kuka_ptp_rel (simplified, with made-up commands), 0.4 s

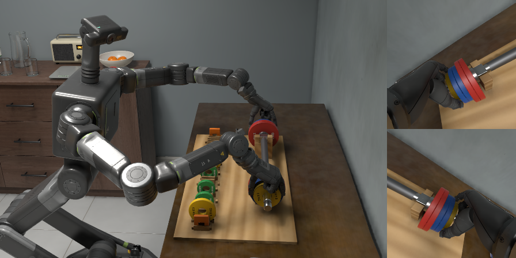R joints 81 41 -63 79 59 -67 37, 668 -231 109, 0 14 -99, 100 1 0, 60, tips 15 -4 124, 15 98 125, 6 45 63, -10 43 56, -22 42 51. L joints 88 47 -75 80 66 -61 38, 663 266 110, 0 -14 -99, -100 -1 0, 60, tips 16 3 124, 15 -98 125, 6 -45 62, -10 -43 56, -22 -41 51. Torso joints 192. Base. Camera 615 -1563 951, -12 90 -42, 99 11 -3

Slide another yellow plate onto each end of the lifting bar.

R: PTP_REL {A1 2.05, A2 2.58, A3 1.84, A4 1.05, A5 2.83, A6 -2.90, A7 -2.38}
R: GRIP(69.7)
R: SET_thumb({thumb_x 0.0, thumb_y -8.2, thumb_z -1.1})
R: SET_index({index_x 0.0, index_y 7.4, index_z -1.1})
R: SET_middle({middle_x 0.0, middle_y -2.3, middle_z 7.6})
R: SET_ring({ring_x 0.2, ring_y -1.6, ring_z 5.6})
R: SET_little({little_x 0.4, little_y -1.8, little_z 4.9})
L: PTP_REL {A1 3.77, A2 1.67, A3 2.31, A4 2.47, A5 2.36, A6 -5.69, A7 -0.68}
L: GRIP(71.0)
L: SET_thumb({thumb_x 0.0, thumb_y 8.2, thumb_z -1.1})
L: SET_index({index_x 0.0, index_y -6.1, index_z -1.1})
L: SET_middle({middle_x 0.0, middle_y 0.5, middle_z 5.7})
L: SET_ring({ring_x 0.2, ring_y 1.6, ring_z 4.9})
L: SET_little({little_x -0.7, little_y 1.4, little_z 5.2})
